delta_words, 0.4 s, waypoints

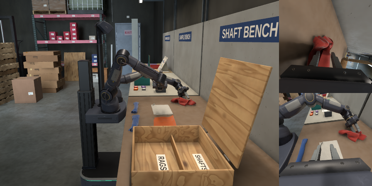R 156 379 1734, 3 50 86, 100 0 -3, 30. L 439 533 1961, 32 53 -78, 20 -85 -49, 38. Base. Camera 1374, 0 23 97, 100 1 0

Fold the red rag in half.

R right 0 L right 2 up 2 near 8 B500500500
